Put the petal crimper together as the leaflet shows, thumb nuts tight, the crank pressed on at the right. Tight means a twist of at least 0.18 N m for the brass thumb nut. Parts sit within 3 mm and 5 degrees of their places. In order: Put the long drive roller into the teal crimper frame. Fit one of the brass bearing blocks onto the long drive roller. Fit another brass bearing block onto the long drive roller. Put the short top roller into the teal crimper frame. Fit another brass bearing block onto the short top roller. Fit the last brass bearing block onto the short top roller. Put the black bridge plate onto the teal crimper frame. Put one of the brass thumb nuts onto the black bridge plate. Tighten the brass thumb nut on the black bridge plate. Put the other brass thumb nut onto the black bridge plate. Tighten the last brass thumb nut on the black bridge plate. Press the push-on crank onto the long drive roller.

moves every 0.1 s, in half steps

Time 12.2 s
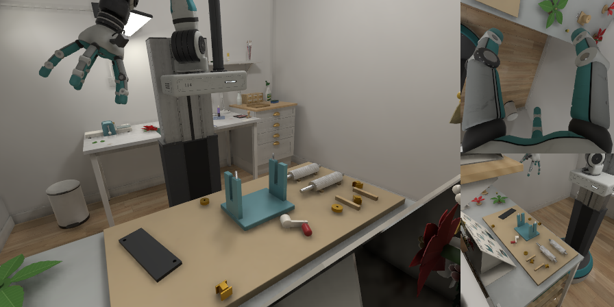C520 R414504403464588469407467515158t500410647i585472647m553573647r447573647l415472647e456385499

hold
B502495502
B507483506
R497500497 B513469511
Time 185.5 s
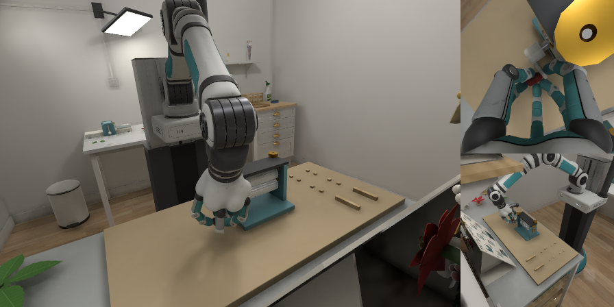C520 R493575362488592536550537422015t500479647i529491646m508510646r492511645l475491646e472468424

R502480486490506491500t500491499i509497500m507510500r493511501l492498500
R500474484485508488500t500490498m509513500r491512501l491498500
R498478485483510485500t500493499i505499500r493510501l494499500
R496484484480512482500t500498500i501500500l498500500
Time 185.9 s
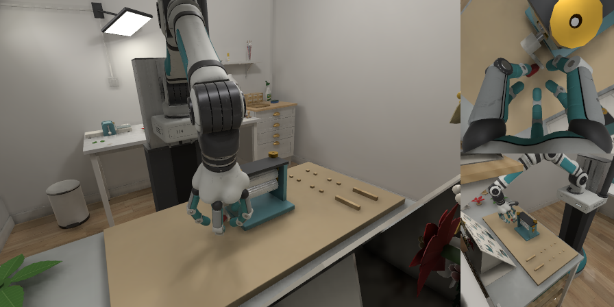C520 R494572359496596529548527417037t500470646i536488647m514519646r485520646l467489646e469462427

R496494484480512480500i498501500l501500500
R497500487482510483500l502501500
R496506491485508486500t500501500i497501500l503501500
R495512497490506491500i497501500l503501500
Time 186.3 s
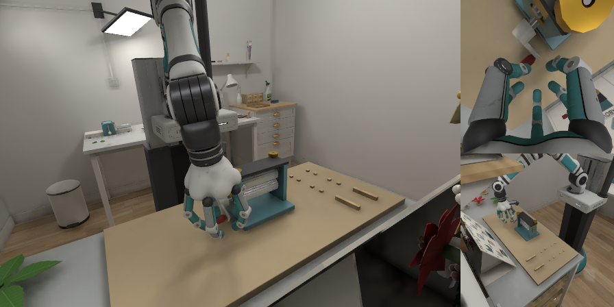C520 R494571355512598514543507410044t500470646i535489647m517524647r483524647l468490646e464457431

R496520501i497501500l503501500
R498524506i497501500l503501500
R495526511i497501500
R492522514i497501500
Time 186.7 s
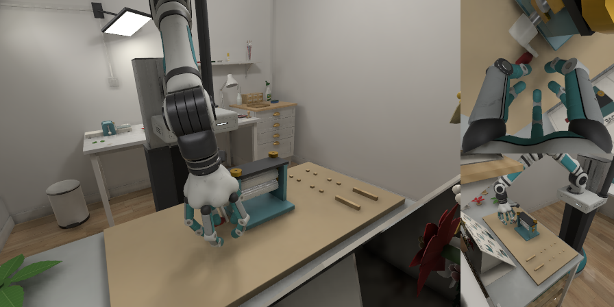C520 R493576355513598512542505409043t500470646i532490647m517524647r483524647l471491646e464457430

R490518516i497501500
R490516514
R490514514t500499501
R493508513
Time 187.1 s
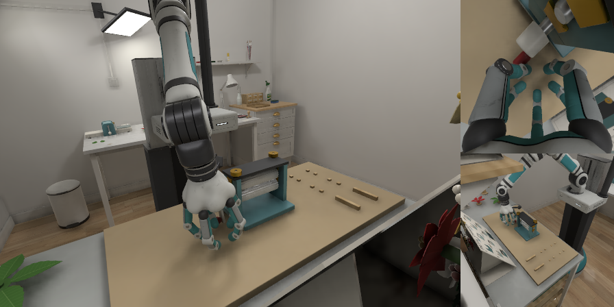C520 R491581358513598512542505409043t500471646i529491647m517524647r483524647l472491646e464457430

R493504511
hold
hold
hold
R499488496t500496500i503499500m502503500r498503500l497499500
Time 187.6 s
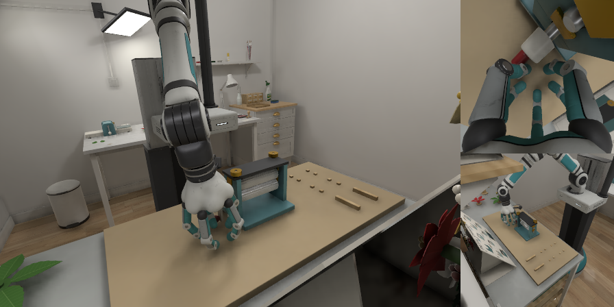C520 R491581359513598512542505409043t500470647i529491646m517524647r483524647l472491646e463457430

R499472487t500492500i506498500m504506500r496506500l494498500
R492454483494500500500t500490499i509497500m506508500r494508500l490497500
R483442487486504498500t500490499i511496500m507509500r493509500l489496500
R473438499468508498500t500490500i512496500m507510500r493510500l488496500
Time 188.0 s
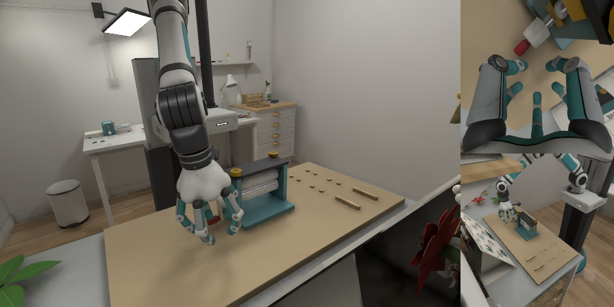C520 R489573356514599507541501409062t500460646i536488647m522531647r477531647l463488646e462452434

R469440508451512498500t500489500i512496500m507510500r493510500l488496500
R463438521445514498500t500489500i512496500m507510500r493510500l488496500
R454432533445516498500t500488500i511496500m507510500r493510500l489496500
R448426542451518498500t500490500i510497500m507509500r493509500l490497500
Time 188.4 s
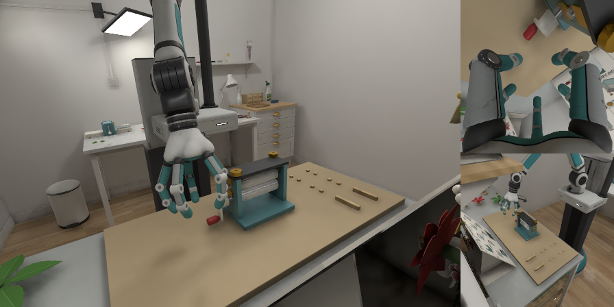C520 R482561358514595472533469411086t500449646i548484647m529541647r470541647l452484646e456435456

R439420552468520498500
R433420557482520497500
R438428556493516496500r499501500
R448442550497514497500
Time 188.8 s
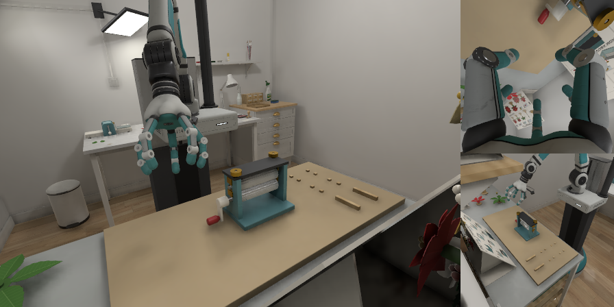C520 R468542370511586450518448416103t500441646i556482647m535548647r465548647l444482646e450426482

R461460539498510499500
R473474526498508499500
R482486512
R490494506
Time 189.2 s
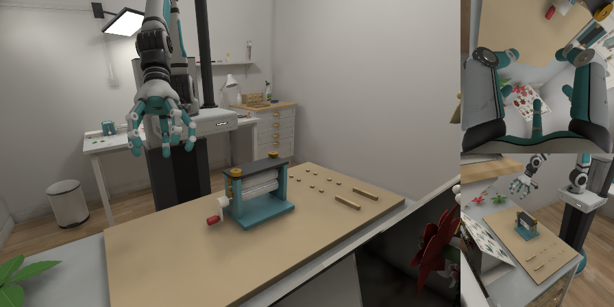C520 R461536376509585447513447416103t500440646i556482647m535548647r465548647l444482646e448425493

hold
hold
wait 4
R498500499
hold
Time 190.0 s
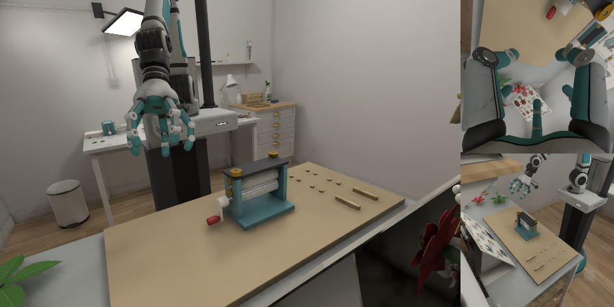C520 R461536376508585448513447416103t500440646i556482647m535548647r465548647l444482646e448425493

R498498499
hold
hold
hold
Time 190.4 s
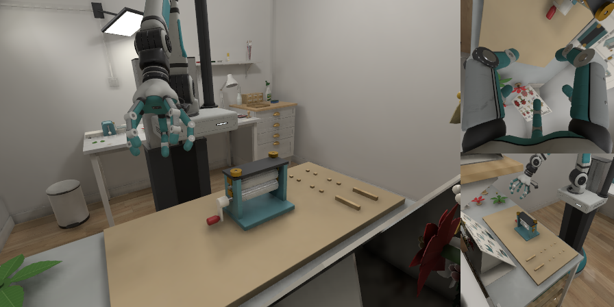C520 R461535376508585448513447416103t500440646i556482647m535548647r465548647l444482646e448425493

hold
hold
hold
hold
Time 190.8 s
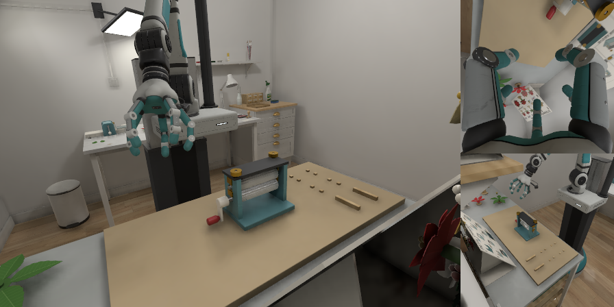C520 R461535376508585448513447416103t500440646i556482647m535548647r465548647l444482646e448425493

done
